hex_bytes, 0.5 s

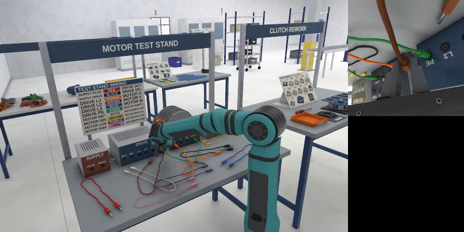R -87 642 1256, 8 73 68, -99 1 11, 15. Base. Camera 735, -2 33 94, 100 5 0

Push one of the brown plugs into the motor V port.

62441E9F550C80A4F3FEF800800800
